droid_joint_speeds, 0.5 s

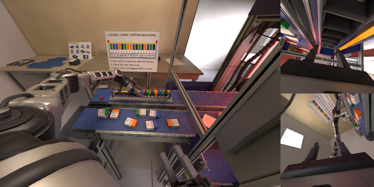R joints 18 45 -84 132 -103 -28 56, 252 43 1054, 47 84 26, -24 40 -88, 57. L joints 66 62 -82 62 139 -54 -82, 555 365 957, 42 -64 -65, 84 55 0, 57. Torso joints 486. Base. Head 36 38. Camera 110 51 1372, 64 46 -61, 59 -81 0

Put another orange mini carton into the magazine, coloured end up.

[0.00, 0.00, 0.00, 0.00, -0.01, 0.00, 0.00, 0.48, 0.20, 0.11, -0.16, 0.14, -0.01, -0.02, 0.12, 0.49, 0.001, 0.000, 0.000, 0.000, 0.00, 0.00]
